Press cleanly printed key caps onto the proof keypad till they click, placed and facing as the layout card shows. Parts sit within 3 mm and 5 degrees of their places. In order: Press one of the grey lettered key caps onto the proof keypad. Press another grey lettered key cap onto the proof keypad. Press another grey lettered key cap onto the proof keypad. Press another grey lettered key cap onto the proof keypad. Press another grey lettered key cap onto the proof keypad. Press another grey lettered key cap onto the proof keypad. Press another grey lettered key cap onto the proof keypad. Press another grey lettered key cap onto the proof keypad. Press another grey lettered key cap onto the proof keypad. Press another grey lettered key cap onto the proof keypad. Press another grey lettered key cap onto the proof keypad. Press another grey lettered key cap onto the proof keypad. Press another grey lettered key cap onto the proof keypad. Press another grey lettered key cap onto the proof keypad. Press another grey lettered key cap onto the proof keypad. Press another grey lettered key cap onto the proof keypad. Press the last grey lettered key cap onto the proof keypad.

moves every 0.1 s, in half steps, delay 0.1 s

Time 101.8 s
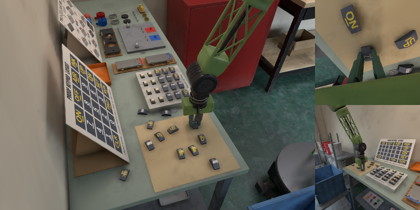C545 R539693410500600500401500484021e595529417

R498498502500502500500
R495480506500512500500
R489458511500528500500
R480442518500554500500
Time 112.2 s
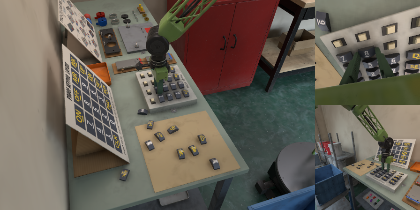C545 R503685454500600500471500596040e585541448

R498512500
R500502500
R500496500
R500494500
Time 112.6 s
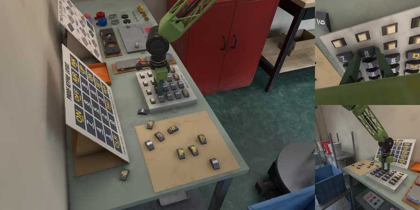C545 R503685454500600500471500596040e585541448

hold
hold
R500500500
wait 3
R500500500500500500510
R500500500500500500506
hold
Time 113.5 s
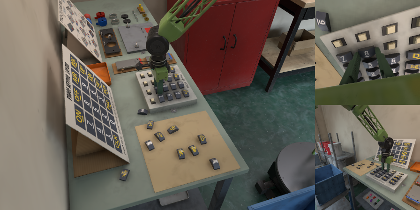C545 R503685454500600500471500596041e585541448

hold
R500496500
R500482500
R498470498
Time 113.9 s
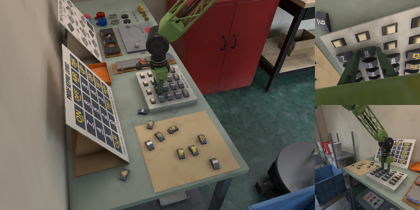C545 R503685454500600500471500596046e586540448

R496470496500502500500
R491478485500506500488
R477490464500516500500
R462500438500526500483
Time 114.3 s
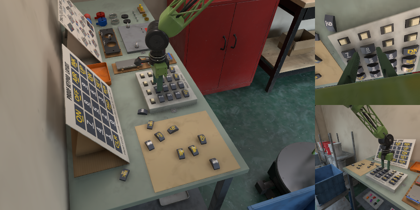C545 R503679453500600500473500596044e587537447

R450512417500534500500
R446518411500538500500
R451524419500534500500
R462530436500526500500
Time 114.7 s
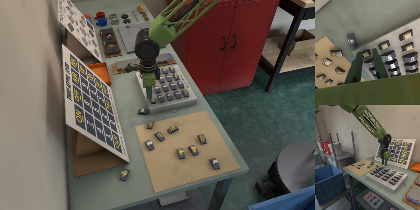C545 R493681437500600500497500600027e582545437

R477524464500516500500
R491514485
R498504498
hold
